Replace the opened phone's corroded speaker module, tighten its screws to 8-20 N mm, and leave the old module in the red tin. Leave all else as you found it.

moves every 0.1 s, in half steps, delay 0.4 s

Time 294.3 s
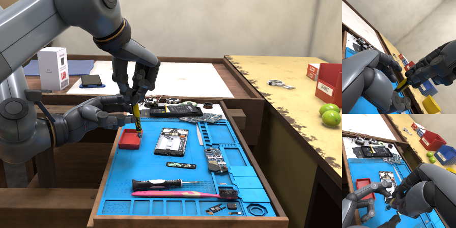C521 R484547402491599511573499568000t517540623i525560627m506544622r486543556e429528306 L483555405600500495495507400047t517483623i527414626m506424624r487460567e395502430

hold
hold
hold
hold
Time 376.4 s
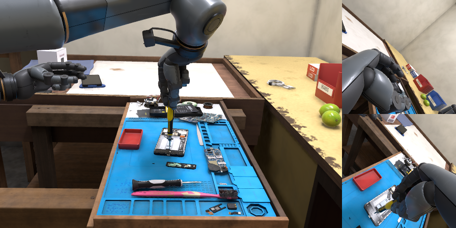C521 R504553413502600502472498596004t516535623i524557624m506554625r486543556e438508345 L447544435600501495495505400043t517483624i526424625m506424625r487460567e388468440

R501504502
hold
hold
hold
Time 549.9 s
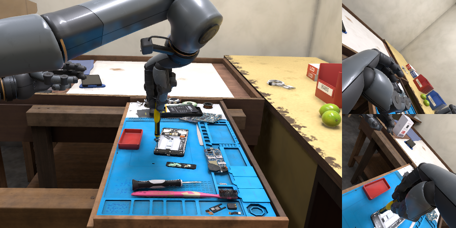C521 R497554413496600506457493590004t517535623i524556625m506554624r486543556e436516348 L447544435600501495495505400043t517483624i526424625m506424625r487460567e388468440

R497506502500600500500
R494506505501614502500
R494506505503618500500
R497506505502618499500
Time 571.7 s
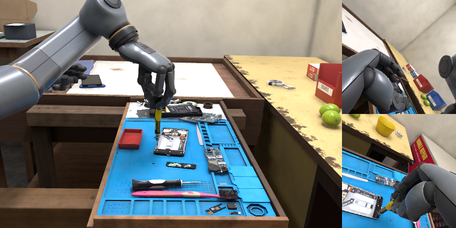C521 R497554414507600499598493480004t516535623i524557625m506554624r486543556e427539345 L447544435600501495495505400043t517483624i526424625m506424625r487460567e388468440

R515498496500392500500
R516498495503394500500
R516496498503394500500
R514496499502398499500
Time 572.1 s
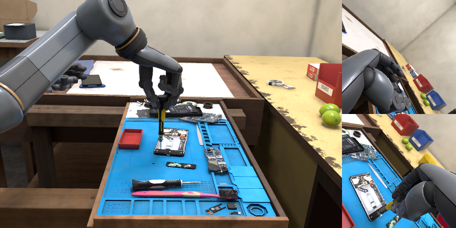C521 R499554413505600503583494556004t516535623i524557625m506554624r486543556e429539328 L447544435600501495495505400043t517483624i526424625m506424625r487460567e388468440

R511494501502418499500
R508496501501440502500
R507498499500452500500
R507498499500456500500
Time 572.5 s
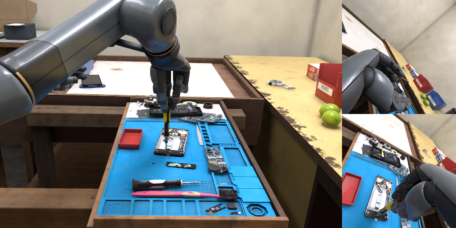C521 R503554412501600506521494598004t516535623i524557625m506554624r486543556e434529330 L447544435600501495495505400043t517483624i526424625m506424625r487460567e388468440

R506498501500462500500
R501498502500478500500
hold
hold
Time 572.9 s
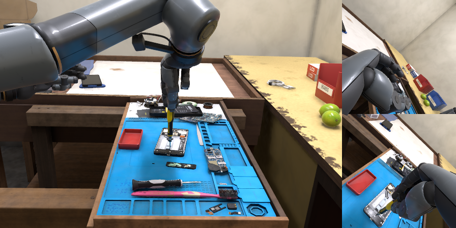C521 R504554412498600507481493598004t516535623i524557625m506554624r486543556e436517344 L447544435600501495495505400043t517483624i526424625m506424625r487460567e388468440

hold
hold
R498502501
R497504500
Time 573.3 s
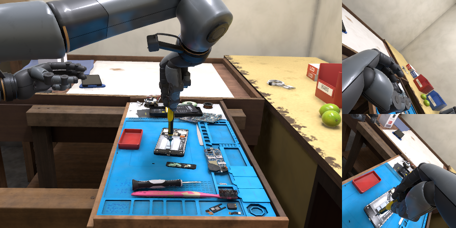C521 R504553412497600507472492596004t516535623i524557625m506554624r486543556e436511350 L447544435600501495495505400043t517483624i526424625m506424625r487460567e388468440

hold
hold
hold
R498500501
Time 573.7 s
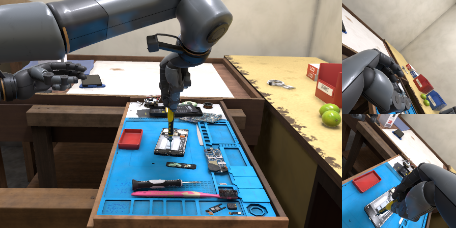C521 R504554412497600507472493596004t516535623i524557625m506554624r486543556e436512349 L447544435600501495495505400043t517483624i526424625m506424625r487460567e388468440

R500502500
R500504500
R500504500
hold
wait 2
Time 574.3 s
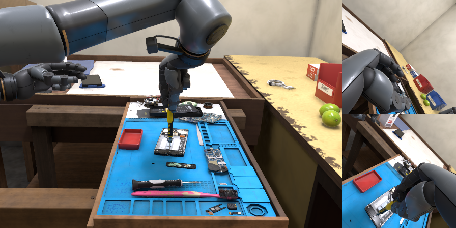C521 R504554412497600507472493596004t516535623i524557625m506554624r486543556e436512349 L447544435600501495495505400043t517483624i526424625m506424625r487460567e388468440

hold
Rt502510497i500493497
R500504500500504500500
R500504500500522500500
R500504500500540500500
R499504498500550500500
R500504500500554500500
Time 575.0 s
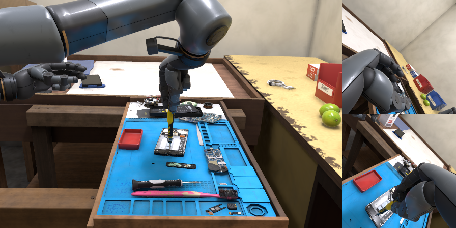C521 R504555412497600507472493596004t516535623i524556625m506554624r486543556e436513348 L447544435600501495495505400043t517483624i526424625m506424625r487460567e388468440

R500504503500572500500
R498504504500594500500
R495504504503604500500
R497504505504602499500
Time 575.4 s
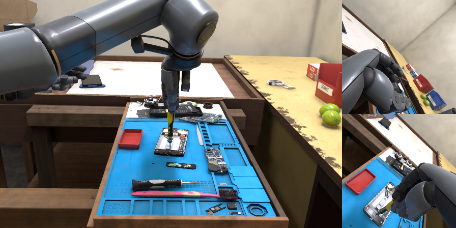C521 R504555412500600507501493600004t516535623i524556624m506554624r486543556e435525335 L447544435600501495495505400043t517483624i526424625m506424625r487460567e388468440

R498502504502568499500
R500502503502528499500
hold
hold
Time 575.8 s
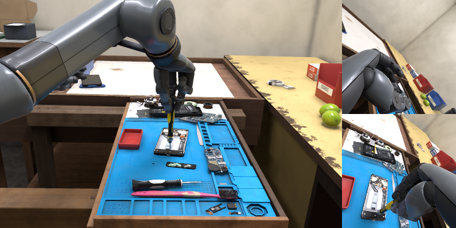C521 R504555412504600506563493577004t516535623i524556624m506554624r486543556e431535327 L447544435600501495495505400043t517483624i526424625m506424625r487460567e388468440

R498502501
hold
R498498501
R499496498
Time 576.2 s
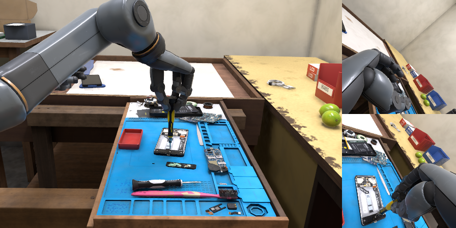C521 R504555413506600506578492562004t517535623i524556624m506554624r486543556e430536327 L447544435600501495495505400043t517483624i526424625m506424625r487460567e388468440

hold
hold
R499498498
hold
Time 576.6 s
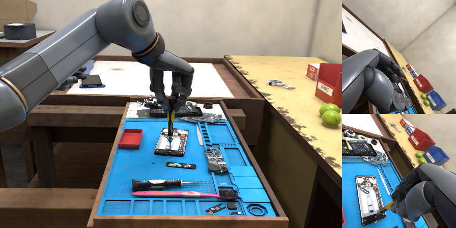C521 R504555413506600506578492562004t517535623i524556624m506554624r486543556e430536327 L447544435600501495495505400043t517483624i526424625m506424625r487460567e388468440

hold
hold
R500500497
R501500494
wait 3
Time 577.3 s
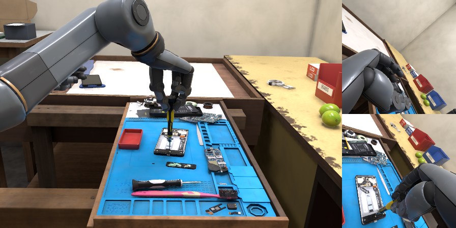C521 R504554412506600506578492562004t517535623i524556624m506554624r486543556e430536327 L447544435600501495495505400043t517483624i526424625m506424625r487460567e388468440

R499500498
hold
hold
R499498498
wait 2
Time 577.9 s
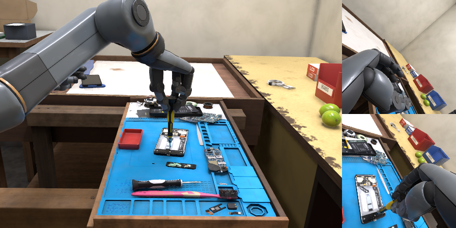C521 R504554412506600506578492562004t517535623i524556624m506554624r486543556e430537326 L447544435600501495495505400043t517483624i526424625m506424625r487460567e388468440

R500502500
hold
R500504500
R500504500
hold
R500504500498500501500
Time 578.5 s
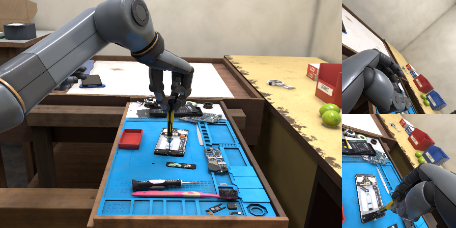C521 R504554411506600506578492562004t517535623i524556624m506554624r486543556e430537326 L447544435600501495495505400043t517483624i526424625m506424625r487460567e388468440

hold
hold
hold
R500504500500506500500
R498504501500538500500
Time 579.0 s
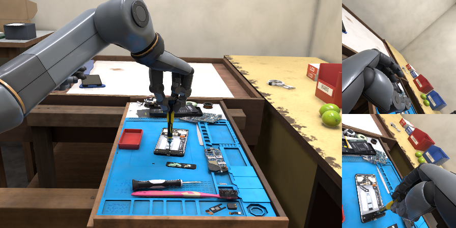C521 R504555411505600505578492562004t517535623i524556624m506554624r486543556e430537326 L447544435600501495495505400043t517483624i526424625m506424625r487460567e388468440

R497504505500570500500
R496504508500586500500
R498502507500584500500
R499502506500554500500
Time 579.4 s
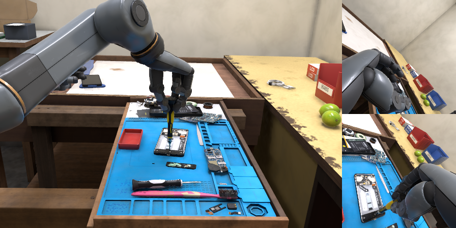C521 R504555411506600505584493553004t517535623i524556624m506554624r486543556e430537328 L447544435600501495495505400043t517483624i526424625m506424625r487460567e388468440

hold
hold
R499502498500502500500
R500502500
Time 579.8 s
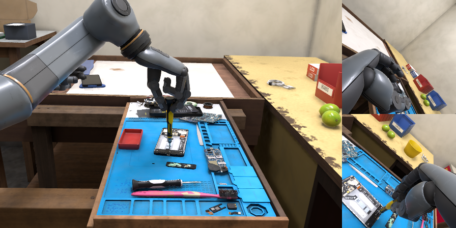C521 R503555413507600501600493503004t517535623i524556624m506554624r486543556e429538339 L447544435600501495495505400043t517483624i526424625m506424625r487460567e388468440

hold
R501502502500506500500
R501504502500536500500e502488532
R502504503500568500500
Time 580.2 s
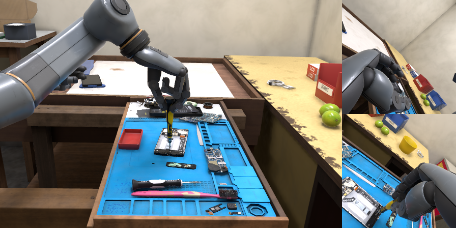C521 R503555412508600501600492501004t517535623i524556624m506554624r486543556e429538339 L447544435600501495495505400043t517483624i526424625m506424625r487460567e388468440

R502502506498584501500
R502502506498582501500
R501502504499552498500
R500502500499520498500
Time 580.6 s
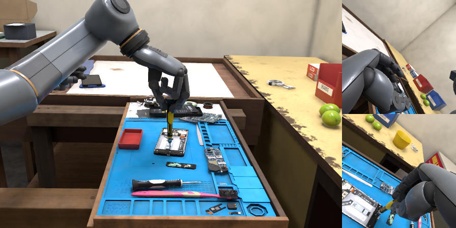C521 R504555412507600499597493476004t517535623i524556624m506554624r486543556e429536346 L447543435600501495495505400043t517483624i526424625m506424625r487460567e388468440

hold
hold
R500496500
R500490500500492500500
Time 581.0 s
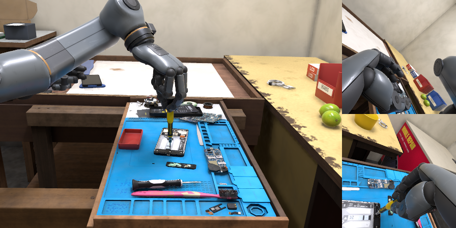C521 R504555413506600495580492441004t517535623i524556624m506554624r486543556e427530360 L447544435600501495495505400043t517483624i526424625m506424625r487460567e388468440

R502490499501454502500
R501496494501414502500e513538400
R500500490500396500500
R500500490499390498500
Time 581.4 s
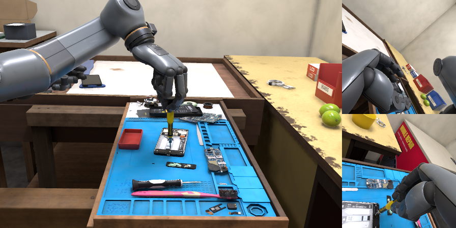C521 R504554413506600496581492443004t517535623i524556624m506554624r486543556e428530359 L447544435600501495495505400043t517483624i526424625m506424625r487460567e388468440

R502498496502388499500
R503498498502388499500e505492422
R505498496500390500500
R505498496500390500500
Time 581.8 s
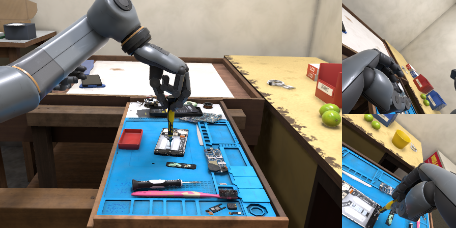C521 R504554412507600500599493509004t517535623i524556624m506554624r486543556e430537338 L447544435600501495495505400043t517483624i526424625m506424625r487460567e388468440

R506496501501390502500
R506496501503396500500
R502494503503434500500
R500496503503476500500
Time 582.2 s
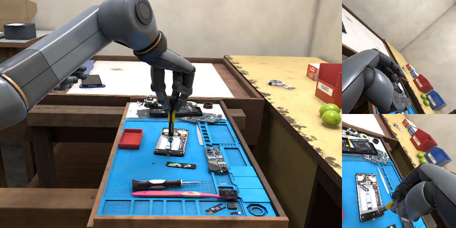C521 R505554411504600505561494579004t517535623i524556624m506554624r486543556e431533326 L447544435600501495495505400043t517483624i526424625m506424625r487460567e388468440

Rt501511497m500496499
hold
hold
hold
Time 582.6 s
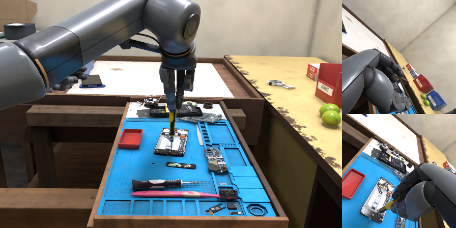C521 R505554412501600507516493598004t517535623i524556624m506554624r486543556e435526332 L447544435600501495495505400043t517483624i526424625m506424625r487460567e388468440

R499502498
R498504497
hold
hold
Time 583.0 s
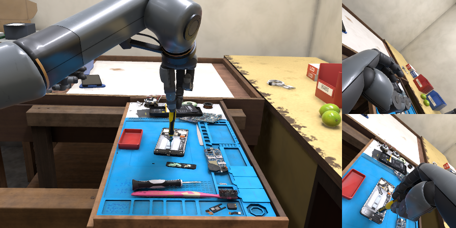C521 R505554412501600508517492598004t517535623i524556624m506554625r486543556e435526332 L447544435600501495495505400043t517483624i526424625m506424625r487460567e388468440

hold
R499500498
hold
hold
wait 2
